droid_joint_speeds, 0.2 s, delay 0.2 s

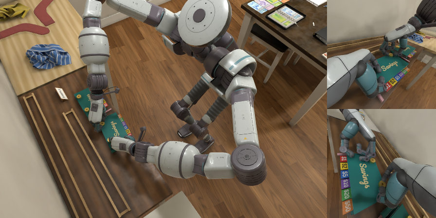R joints 164 37 -144 117 76 -23 48, 715 -104 26, -2 0 -100, 79 61 -2, 8, tips 23 37 132, 26 76 135, 9 56 78. L joints 143 50 -124 113 127 -18 11, 666 31 23, -35 -53 -77, -83 55 0, 6, tips 26 -40 132, 26 -78 135, 9 -54 91. Torso joints 275. Camera 874 633 1218, -34 -43 -83, -80 60 1

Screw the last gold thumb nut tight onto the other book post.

[-0.54, 0.20, 0.78, 0.17, -0.56, -1.34, 1.33, 1.00, 0.000, 0.000, 0.000, 0.000, 0.000, 0.000, 0.000, 0.000, 0.000, 0.00, -0.01, 0.00, 0.00, 0.00, 0.00, 0.00, 0.94, 0.000, 0.000, 0.000, 0.000, 0.000, 0.000, 0.000, 0.000, 0.000, 0.002]
